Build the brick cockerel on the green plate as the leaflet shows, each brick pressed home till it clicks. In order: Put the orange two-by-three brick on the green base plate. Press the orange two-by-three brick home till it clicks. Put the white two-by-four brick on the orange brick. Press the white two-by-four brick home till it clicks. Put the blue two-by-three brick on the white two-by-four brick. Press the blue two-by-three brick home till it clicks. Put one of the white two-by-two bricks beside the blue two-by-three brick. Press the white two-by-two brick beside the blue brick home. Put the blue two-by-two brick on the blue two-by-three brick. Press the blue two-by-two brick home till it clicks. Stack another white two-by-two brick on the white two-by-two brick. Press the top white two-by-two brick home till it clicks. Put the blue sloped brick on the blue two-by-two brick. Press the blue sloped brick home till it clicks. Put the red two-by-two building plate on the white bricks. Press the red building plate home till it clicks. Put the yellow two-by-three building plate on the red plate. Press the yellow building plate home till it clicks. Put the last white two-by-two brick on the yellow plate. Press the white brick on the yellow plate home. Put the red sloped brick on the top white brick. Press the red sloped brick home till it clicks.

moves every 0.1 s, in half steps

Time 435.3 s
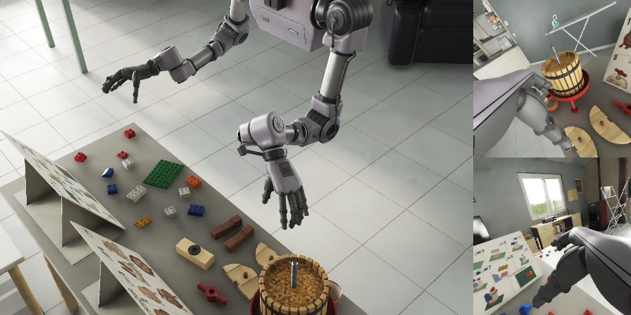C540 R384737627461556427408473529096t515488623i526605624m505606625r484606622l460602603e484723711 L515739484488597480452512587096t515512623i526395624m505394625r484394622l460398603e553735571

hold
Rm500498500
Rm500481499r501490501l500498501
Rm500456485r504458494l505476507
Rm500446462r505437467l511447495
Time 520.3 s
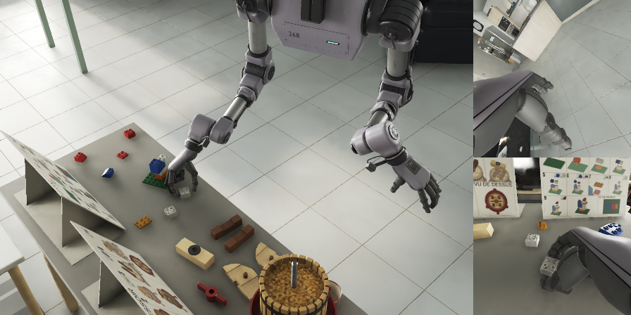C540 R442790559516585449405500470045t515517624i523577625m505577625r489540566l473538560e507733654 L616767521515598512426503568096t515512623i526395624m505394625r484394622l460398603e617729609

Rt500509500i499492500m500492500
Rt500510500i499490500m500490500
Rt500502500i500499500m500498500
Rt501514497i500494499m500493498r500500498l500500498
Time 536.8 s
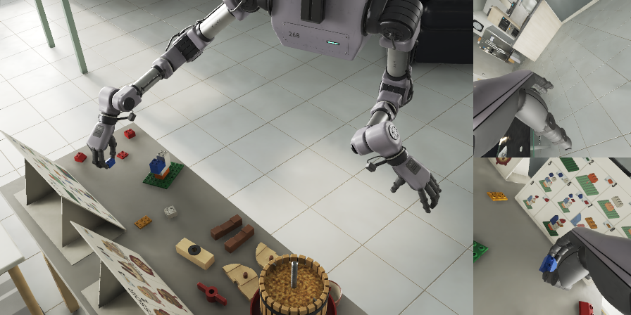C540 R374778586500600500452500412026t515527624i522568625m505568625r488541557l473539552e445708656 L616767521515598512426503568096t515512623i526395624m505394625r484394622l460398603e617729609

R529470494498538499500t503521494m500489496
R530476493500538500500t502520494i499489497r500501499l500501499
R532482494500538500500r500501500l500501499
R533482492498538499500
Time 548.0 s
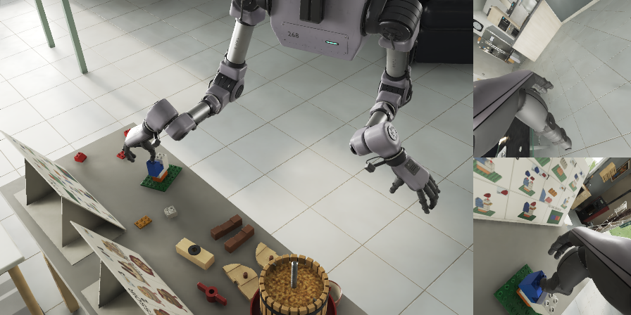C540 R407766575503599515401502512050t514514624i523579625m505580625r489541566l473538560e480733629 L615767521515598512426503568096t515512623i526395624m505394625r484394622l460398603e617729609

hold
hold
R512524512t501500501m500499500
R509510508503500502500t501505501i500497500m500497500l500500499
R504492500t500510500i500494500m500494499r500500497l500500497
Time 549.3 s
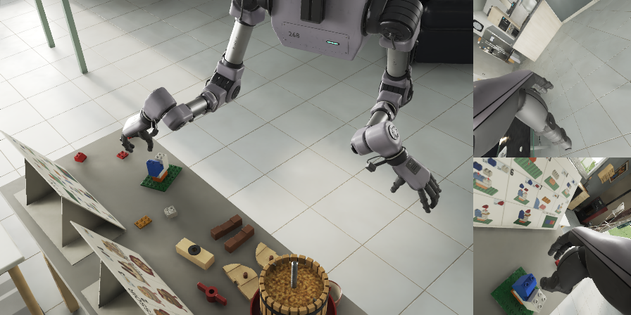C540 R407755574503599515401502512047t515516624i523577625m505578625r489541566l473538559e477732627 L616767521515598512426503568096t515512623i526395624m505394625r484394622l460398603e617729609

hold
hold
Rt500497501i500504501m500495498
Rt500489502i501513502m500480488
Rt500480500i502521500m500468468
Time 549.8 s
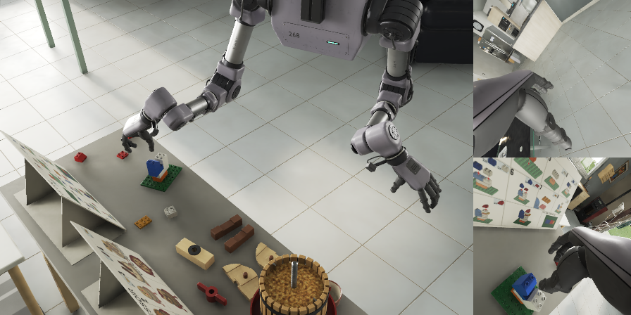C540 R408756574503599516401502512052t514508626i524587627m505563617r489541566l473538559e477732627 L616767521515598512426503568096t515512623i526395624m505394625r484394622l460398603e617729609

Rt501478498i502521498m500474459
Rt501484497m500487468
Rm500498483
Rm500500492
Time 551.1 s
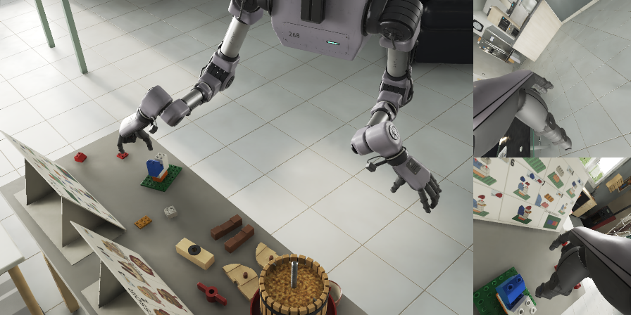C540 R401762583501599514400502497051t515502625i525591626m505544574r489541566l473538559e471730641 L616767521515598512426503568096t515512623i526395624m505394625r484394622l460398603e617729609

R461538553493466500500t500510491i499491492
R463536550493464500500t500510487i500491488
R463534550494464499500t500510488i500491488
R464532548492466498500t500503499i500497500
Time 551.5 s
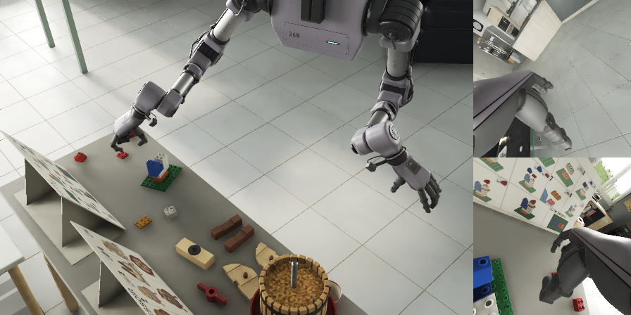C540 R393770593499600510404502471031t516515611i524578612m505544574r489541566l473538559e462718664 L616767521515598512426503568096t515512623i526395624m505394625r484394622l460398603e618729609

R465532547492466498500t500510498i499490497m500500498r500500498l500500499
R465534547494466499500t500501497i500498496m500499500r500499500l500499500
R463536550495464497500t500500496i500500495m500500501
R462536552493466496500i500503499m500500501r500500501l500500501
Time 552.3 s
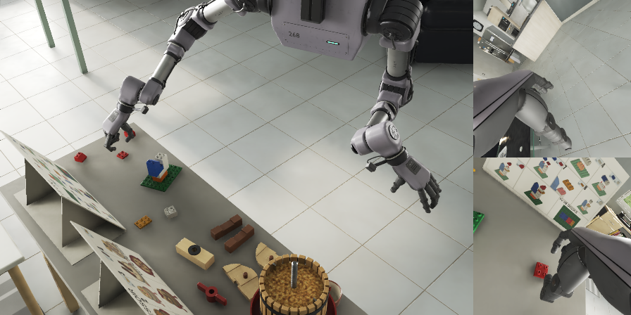C540 R378784613501600502426502433028t515517609i524576610m505543574r489540566l473538560e450698678 L616767521515598512426503568096t515512623i526395624m505394625r484394622l460398603e617729609

R483514520500490500500
R491508511500494500500
R496506507
hold
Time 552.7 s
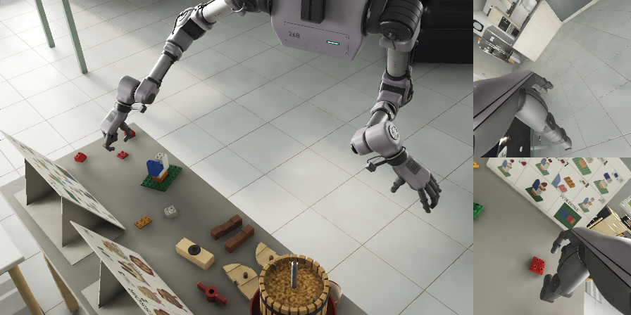C540 R376785615501600501428501430028t515517609i524576610m505543574r489540566l473538560e449697677 L616767521515598512426503568096t515512623i526395624m505394625r484394622l460398603e617729609

hold
hold
R503514495
R505530491
R508540491
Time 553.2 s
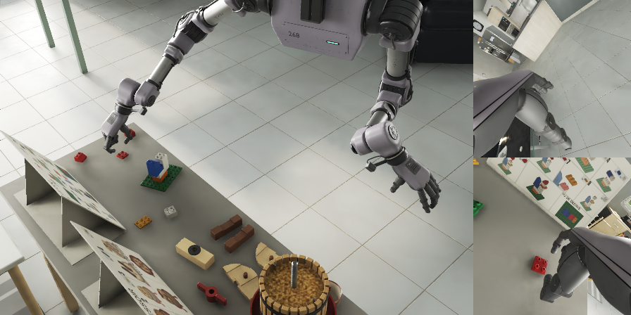C540 R376788615501600502428502430028t515517609i524576610m505543574r489540566l473538560e450701675 L616767521515598512426503568096t515512623i526395624m505394625r484394622l460398603e617729609

R507540492
R505534496
R501524498
R500512500
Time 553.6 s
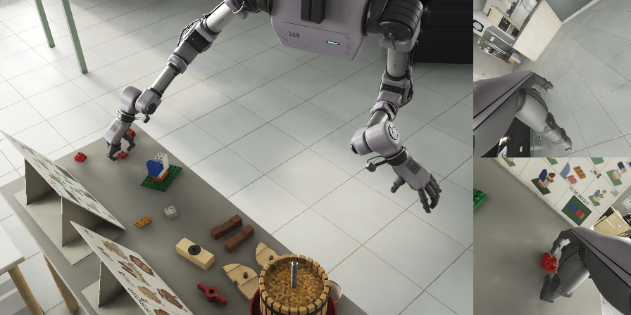C540 R377796613501600501428502430028t515517609i524575610m505543574r489540566l473538560e453708670 L616767521515598512426503568096t515512623i526395624m505394625r484394622l460398603e617729609

hold
R502502501501500498500i500501500
Rt500504500i500499500
Rt500507500i500495501
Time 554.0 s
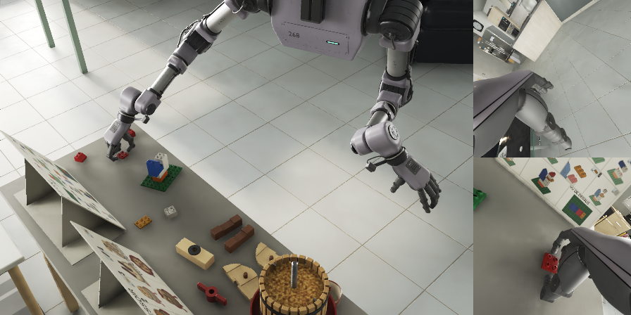C540 R377796613501600501428502430027t516518609i523575609m505543574r489540566l473538560e453708670 L616767521515598512426503568096t515512623i526395624m505394625r484394622l460398603e617729609

Rt500510500i499491501
R501502503t500507500i500495501
Rt500501499i500499499m500500499r500500499l500500499
Rt500501499i500499499m500500497r500500497l500500497
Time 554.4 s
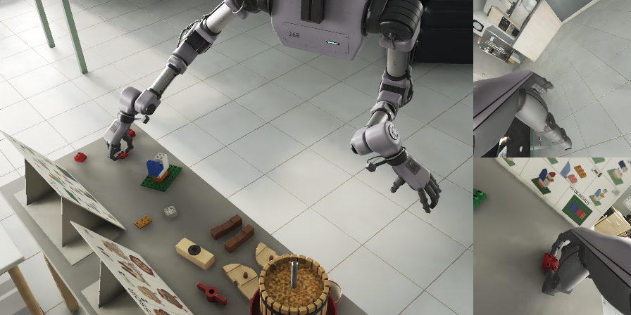C540 R377796613501600501428502430016t515525609i523569609m505543574r489540566l473538559e453708670 L616767521515598512426503568096t515512623i526395624m505394625r484394622l460398603e617729609

Ri500498499
R500496500t501502499i500497499m500500497r500500497l500500497
R500490500t501503499i500496499m500500497r500500497l500500498
R500484500m500500497l500500498
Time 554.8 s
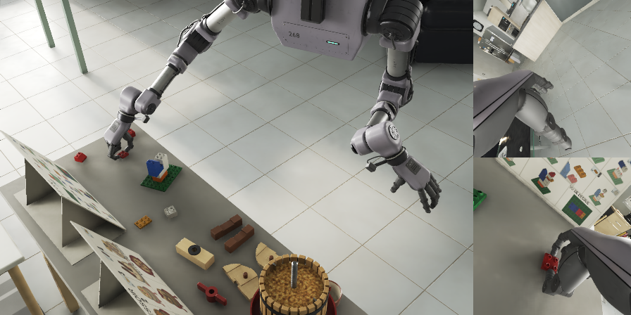C540 R377795614502600502428502430015t516526608i523568609m505543571r489540562l473538556e453707670 L616767521515598512426503568096t515512623i526395624m505394625r484394622l460398603e617729609

R500480500t500503500i500497500m500500497r500500497l500500498
R501472498500502500500m500500497l500501498
R504462498500506500500t500504499m500500497r500501498l500501498
R512454491500516500500i500497499
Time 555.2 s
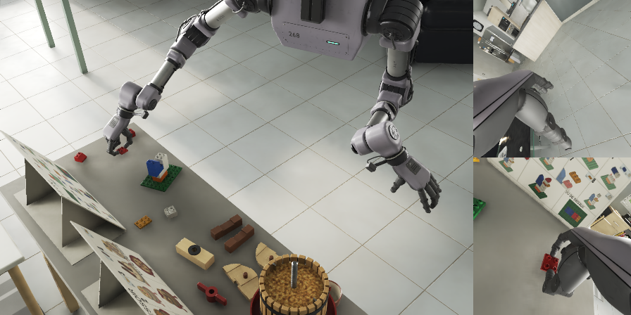C540 R378789613501600502427502432014t515526609i523567609m505544566r488541559l473538553e451703674 L616767521515598512426503568096t515512623i526395624m505394625r484394622l460398603e617729609

R524452484500526500500m500501498r500501499l500501499
R537458478500534500500
R541466475498536499500
R539474474498538499500
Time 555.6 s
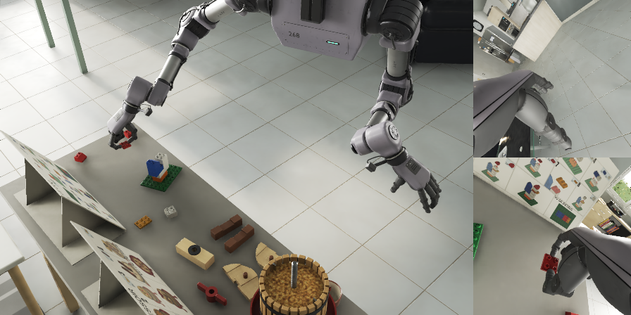C540 R384780609502600502414502450015t515526608i523567609m505545564r488542558l472539552e452698680 L616767521515598512426503568096t515512623i526395624m505394625r484394622l460398603e617729609

R539478474500538500500
R539480474500538500500
R539482474500538500500
R538484476500538500500
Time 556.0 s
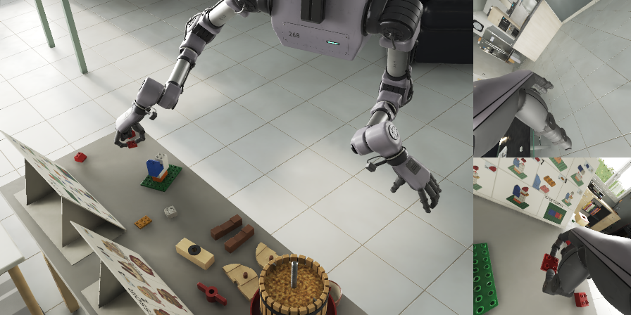C540 R392776604502600501403502475015t515526608i523567609m505545564r488542558l472539552e457705678 L616767521515598512426503568096t515512623i526395624m505394625r484394622l460398603e617729609

R538488476500538500500
R538488476500538500500
R539488474500538500500
R538490476501536498500
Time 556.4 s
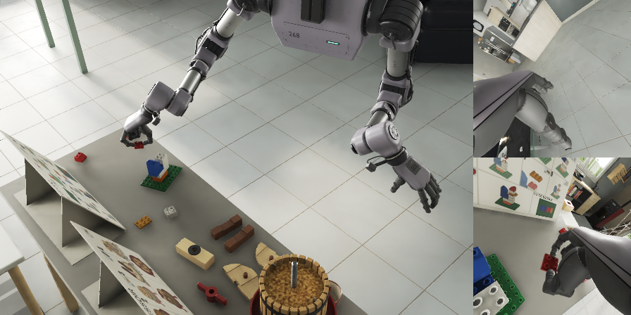C540 R401773599501600500400501503015t515526608i523567609m505545564r488542558l472539552e467718669 L616767521515598512426503568096t515512623i526395624m505394625r484394622l460398603e617729609

R539490474501536498500
R540490473501538498500
R543490472500538500500
R545488471502536501500
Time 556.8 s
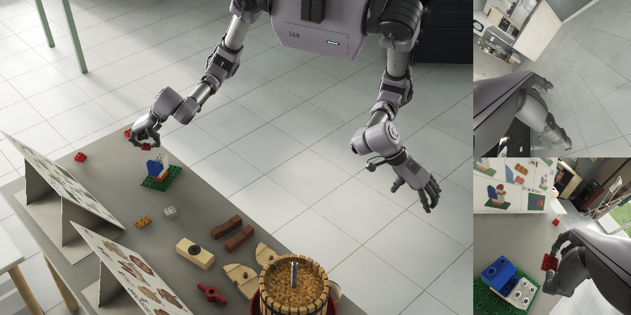C540 R409770593502600499405502530015t515526608i523567609m505545564r488542558l472539552e477729655 L616767521515598512426503568096t515512623i526395624m505394625r484394622l460398603e617729609

R548490471502536501500
R546492470501532498500
R543496472501526498500
R529504480500516500500
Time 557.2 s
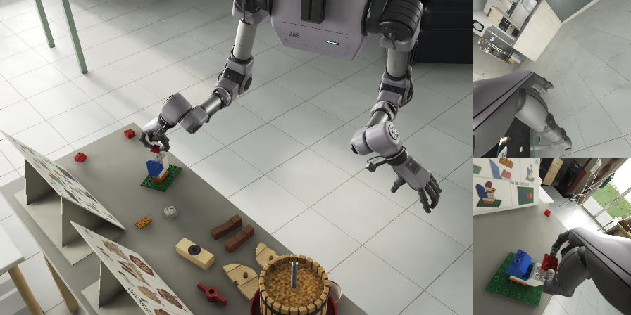C540 R419769587502600499414502552015t515526608i523567609m505545564r488542558l472539552e488735640 L616767521515598512426503568096t515512623i526395624m505394625r484394622l460398603e617729609

R515514490500506500500
R505514499
R502510501
hold
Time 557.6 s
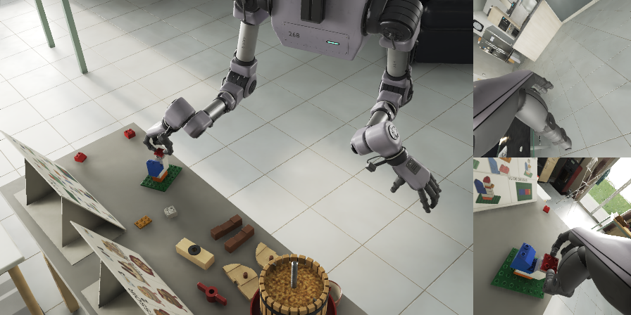C540 R421771586502600499416502554015t515526608i523567609m505545564r488542558l472539552e490735637 L616767521515598512426503568096t515512623i526395624m505394625r484394622l460398603e617729609

hold
hold
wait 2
R499500497498500499500
R499502497495500497500
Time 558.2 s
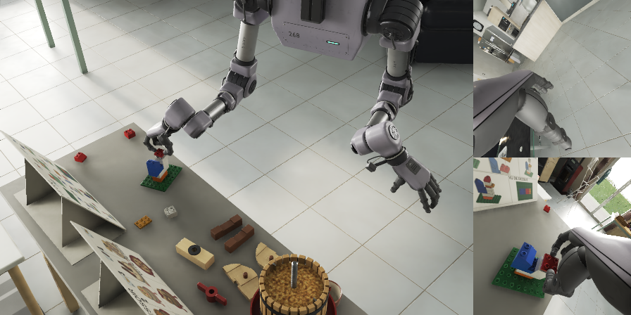C540 R421771586502600498416503554015t515526608i523567609m505545564r488542558l472539552e490735637 L616767521515598512426503568096t515512623i526395624m505394625r484394622l460398603e617729609

R499502497491500495500
R500504500491500495500
R500504500491500495500
R500504500491500495500
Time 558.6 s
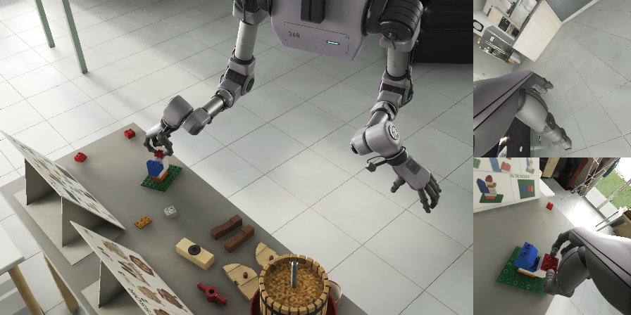C540 R421772585506600492416509554015t515526608i523567609m505545564r488542558l472539552e488735640 L616767521515598512426503568096t515512623i526395624m505394625r484394622l460398603e617729609

R497502501
R499502502497500498500
hold
hold
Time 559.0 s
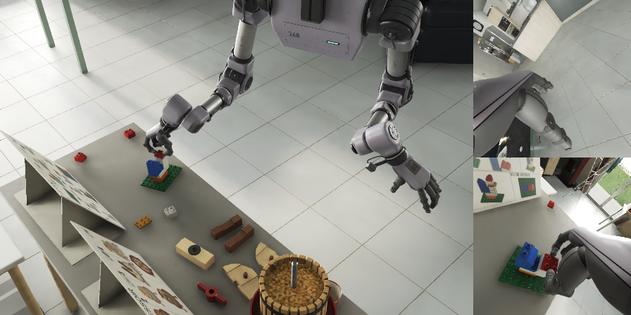C540 R421772585508599490416512553015t515526608i523567609m505545564r488542558l472539552e487734642 L616767521515598512426503568096t515512623i526395624m505394625r484394622l460398603e617729609

hold
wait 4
R497502501497500501500
hold
R498502503
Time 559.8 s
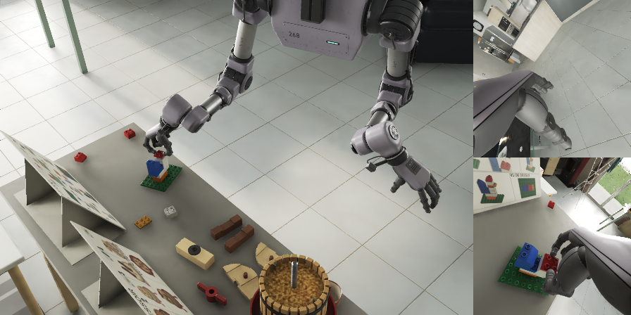C540 R421773586507599489416512553015t515526608i523567609m505545564r488542558l472539552e487734643 L616767521515598512426503568096t515512623i526395624m505394625r484394622l460398603e617729609

R499502502
R499504502
hold
R501502503
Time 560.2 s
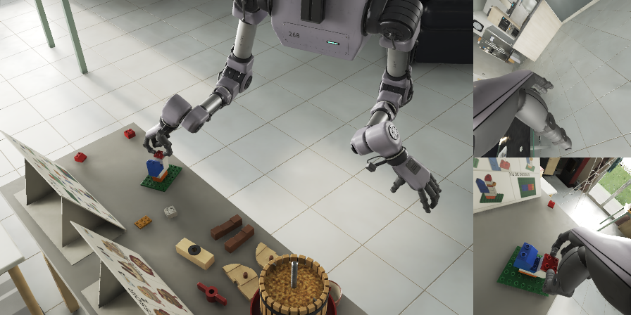C540 R420773586507599489416512553015t515526608i523567609m505545564r488542558l472539552e487734644 L616767521515598512426503568096t515512623i526395624m505394625r484394622l460398603e617729609

R501502503
R502504501
R501506498
hold
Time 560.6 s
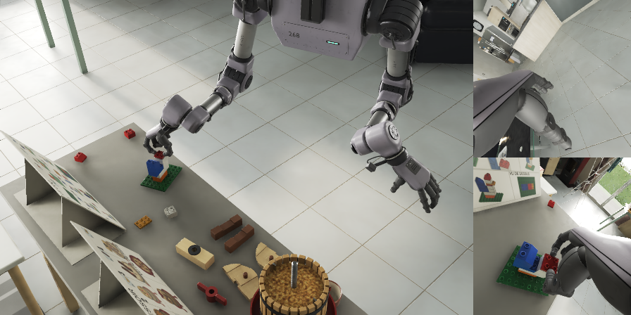C540 R421774586507599489416512553015t515526608i523567609m505545564r488542558l472539552e487734644 L616767521515598512426503568096t515512623i526395624m505394625r484394622l460398603e617729609

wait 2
R500500500
hold
Rt500501500i500499500
R500498500t500499500i500501500
hold
Rt500499500i500501500
Rt500498500i500501500
Rt500496500i500503500m500500502r500499502l500499501
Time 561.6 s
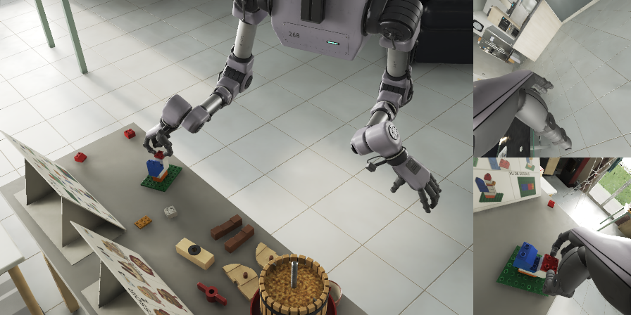C540 R421774586507599489416512553017t515525608i523568609m505545564r488542558l472539552e487734644 L616767521515598512426503568096t515512623i526395624m505394625r484394622l460398603e617729609

Rt500493500i500507500m500499505r500499505l500499504
Rt500491502i501510502m500499507r500499506l500499505
Rt500490506i501510506m500500506r500500505l500499505
Rt500493505m500500504r500500503
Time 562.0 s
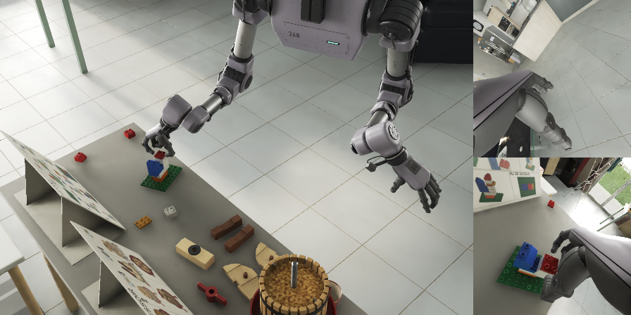C540 R421774586507599489416512553031t515515611i524579612m505544571r489540564l473538557e487734644 L616767521515598512426503568096t515512623i526395624m505394625r484394622l460398603e617729609

Rm500500503r500500502
Rl500500501
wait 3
R498498499499500502500
R495484501499494506500
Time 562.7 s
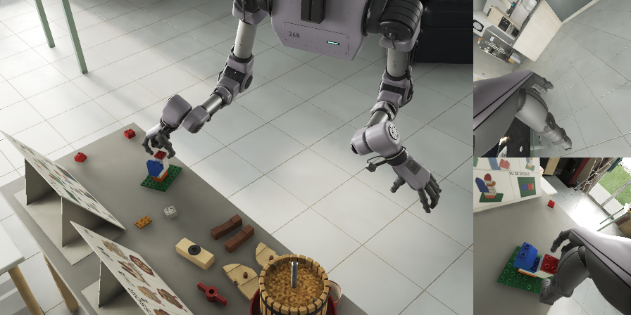C540 R420773586507599488416512553036t515511614i524582615m505544574r489540566l473538559e487734644 L616767521515598512426503568096t515512623i526395624m505394625r484394622l460398603e617729609

R488472504497490512500
R478476510495484520500
R468488514494482525500
R471500513495484520500
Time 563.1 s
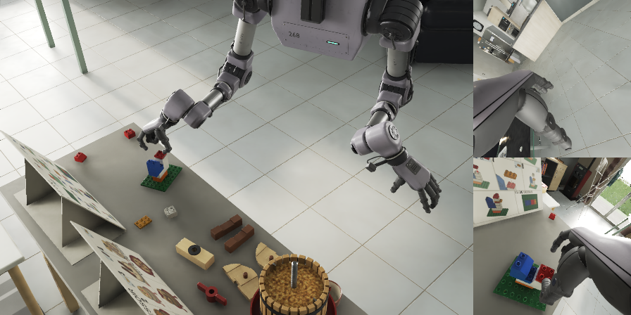C540 R416769588495599486410502544036t515511614i524582615m505544574r489540566l473538559e486732651 L616767521515598512426503568096t515512623i526395624m505394625r484394622l460398603e617729609

R476506509496488514500
R486512501
R496516500
R501518498499502502500
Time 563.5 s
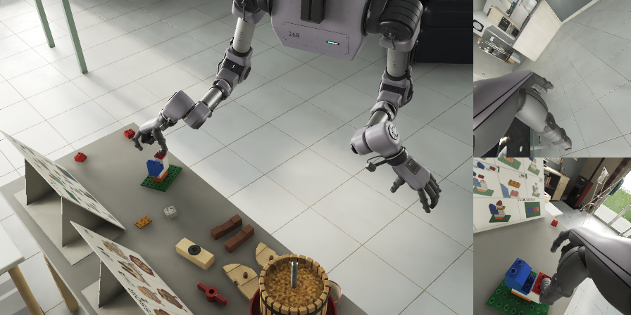C540 R412771588490598484408497539036t515512613i524582615m505544574r489540566l473538559e486731655 L616767521515598512426503568096t515512623i526395624m505394625r484394622l460398603e617729609

R504522498501502503500
R505528499
R505534499503502502500t501499502
R507538500t501498503
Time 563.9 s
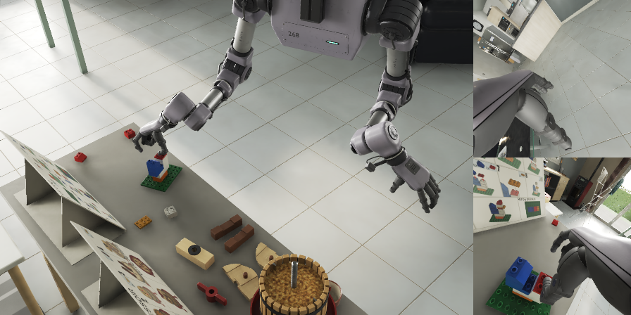C540 R412772588489598483408497539034t514513611i524582615m505544574r489540566l473538559e487732654 L615767521515598512426503568096t515512623i526395624m505394625r484394622l460398603e617728609

R505536499
hold
R506536501504504505500t503496505
Rt504496505
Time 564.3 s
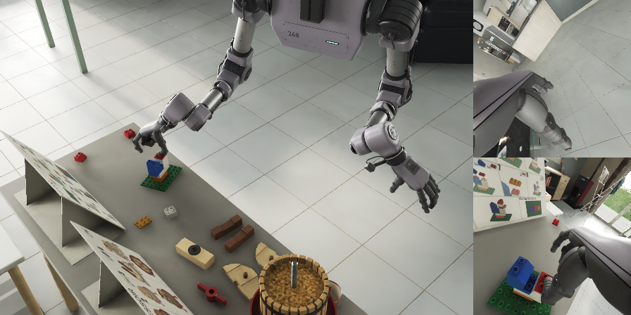C540 R412772588490598483408497539034t513513610i524582615m505544574r489540566l473538559e487732654 L615768521515598512426503568096t515512623i526395624m505394625r484394622l460398603e617729609

Rt504496506
Rt505495506
hold
R506532501t504499502i500498498
R506520501502504504500t504499503
R504504505501502503500i500499498
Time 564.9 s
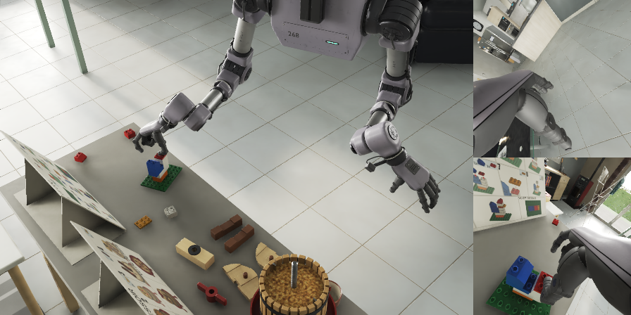C540 R412773588491598484408498539033t515514610i524580614m505544574r489540566l473538559e487732654 L615768521515598512426503568096t515512623i526395624m505394625r484394622l460398603e617729609

R503486507
R501472505501500503500t502497502
R499466497499498502500t500499500
R497470489499494502500t498501498i500498498
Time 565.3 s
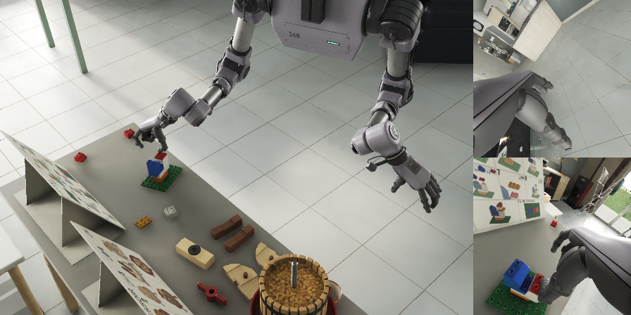C540 R412768589490598483408498538035t517512613i524580613m505544574r489540566l473538559e485731656 L616767521515598512426503568096t515512623i526395624m505394625r484394622l460398603e617729609

R500480477502484501500t498505495i500496497
R502488466503474499500t499502499i500499500
R499494462503468499500t500503499i500497499m500500498r500500499l500500499
R497496463503464499500t500500498i500500499m500500501r500500501l500500501
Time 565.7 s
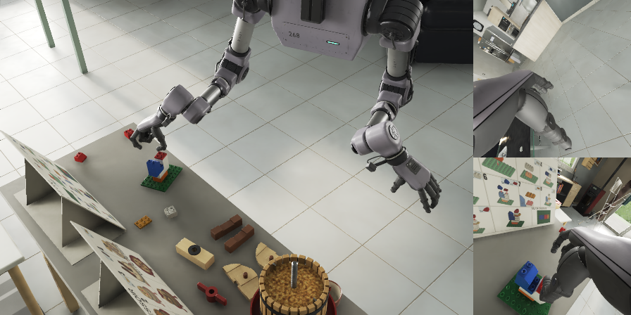C540 R413765582493598483403497522030t516515611i524577611m505544574r489540566l473538559e484731654 L616767521515598512426503568096t515512623i526395624m505394625r484394622l460398603e617729609

R497498466503464499500t500499500i500501500m500500501r500500501l500500501
R499498467503464499500t500504498i500497498m500500499r500500499l500500499
R499500467503464499500t500502499i500499499m500500499r500499500l500500499
R500500469503464499500t500502499i500498499r500500499
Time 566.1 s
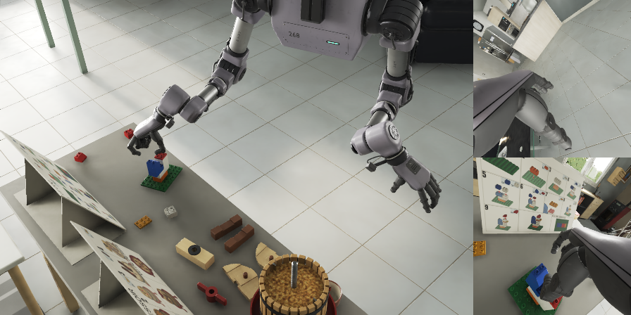C540 R412764575498599484400498495026t516518608i523575609m505544573r489540565l473538559e481731653 L616767521515598512426503568096t515512623i526395624m505394625r484394622l460398603e617729609

R499498471503462499500t500499500i500501501m500500501r500500501l500500501
R499498471502462501500
R497498470502462501500
R499500471503464499500
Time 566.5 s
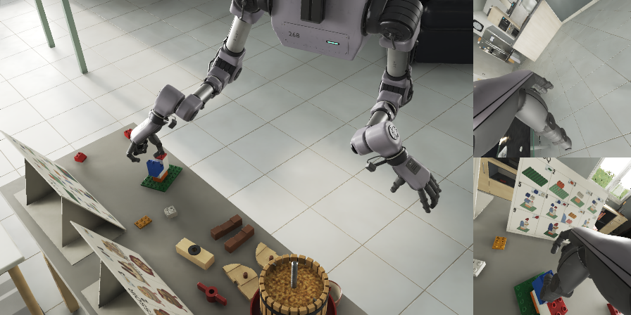C540 R412764570502599486404498472027t516517608i524575610m505544574r489540566l473538560e477729653 L616767521515598512426503568096t515512623i526395624m505394625r484394622l460398603e617729609

R500500469503464499500
R500500472502464501500
R499500471502464501500
R499500471502464501500
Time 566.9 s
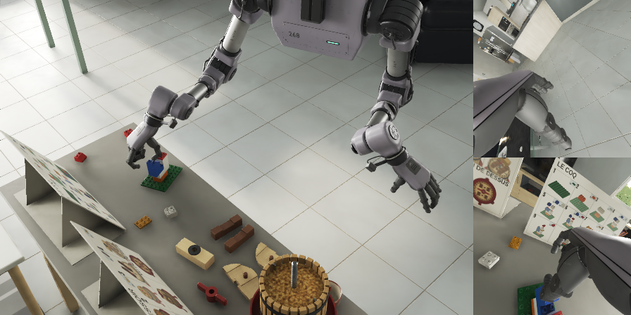C540 R412764563505599490417498444028t516517608i524575610m505544574r489540566l473538560e473728651 L616767521515598512426503568096t515512623i526395624m505394625r484394622l460398603e617729609

R500498469502464501500
R500498469502464501500
R500500469502462501500
R498500468502462501500
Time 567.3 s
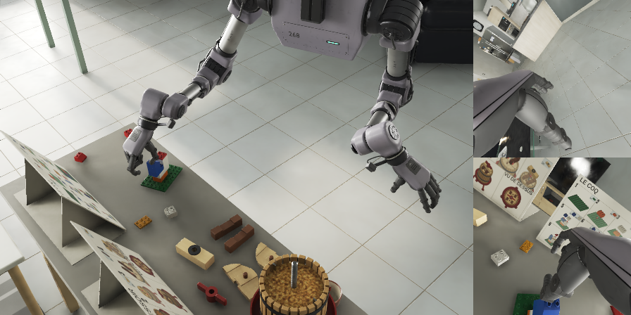C540 R412764557506600493435499424028t516517608i524575610m505544574r489540566l473538560e468727647 L616767521515598512426503568096t515512623i526395624m505394625r484394622l460398603e617729609

R499500467503462502500
R500500465503464502500
R501500463501466503500
R500500465501468503500
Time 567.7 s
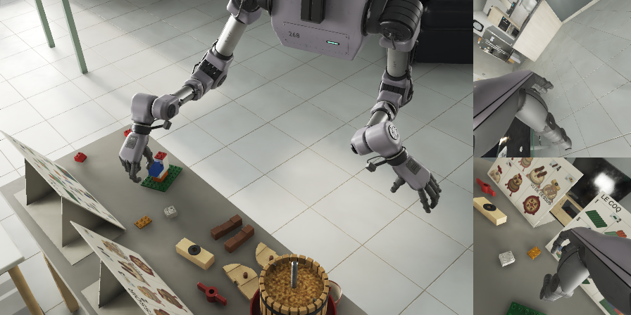C540 R412764549506600496458499409028t516517608i524575610m505544574r489540566l473538560e465727639 L616767521515598512426503568096t515512623i526395624m505394625r484394622l460398603e617729609

R501500468502472501500
R499498471502478501500
R499498483500488500500
hold
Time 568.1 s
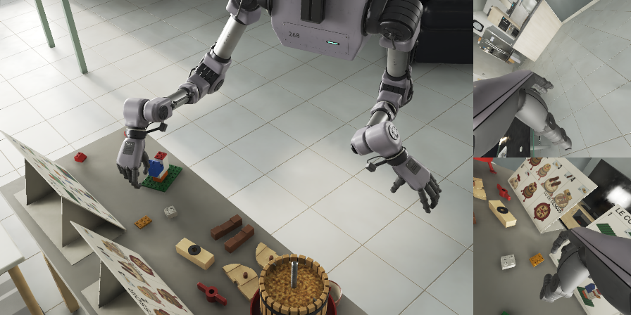C540 R412764543506600498473500404028t516517608i524576610m505544574r489540566l473538560e463726632 L616767521515598512426503568096t515512623i526395624m505394625r484394622l460398603e617729609

hold
hold
hold
hold
R499502502
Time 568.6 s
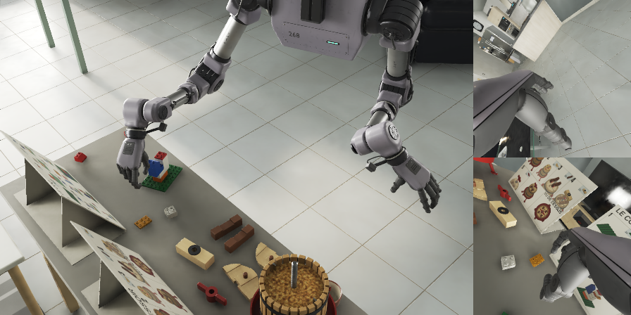C540 R412764544506600498473500404028t516517608i524575610m505544574r489540566l473538560e463726632 L616767521515598512426503568096t515512623i526395624m505394625r484394622l460398603e617729609

hold
hold
hold
B498496503
B494486511
